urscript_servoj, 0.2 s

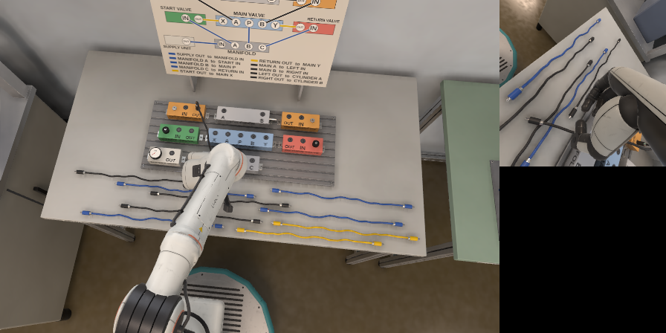R joints 13 10 112 -131 -70 72, 546 -32 82, 21 -22 -95, -6 97 -24, 7, tips 24 46 155, 25 88 157, 9 62 105, -14 57 94, -31 55 85. Torso joints 468. Base. Camera 220 -192 1230, 32 3 -95, 10 -100 0
servoj([0.2203, 0.1772, 1.9480, -2.2852, -1.2157, 1.2621])
rq_move(241)
set_thumb([0.024, 0.046, 0.155])
set_index([0.025, 0.088, 0.157])
set_middle([0.009, 0.062, 0.105])
set_ring([-0.014, 0.057, 0.094])
set_little([-0.031, 0.055, 0.085])
set_torso([0.468])
set_base([0.000, 0.000, 0.0000])

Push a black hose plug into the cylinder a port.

servoj([0.2677, 0.2923, 1.8379, -2.2668, -1.4522, 1.3037])
rq_move(242)
set_little([-0.030, 0.056, 0.084])
set_base([0.000, 0.000, 0.0002])
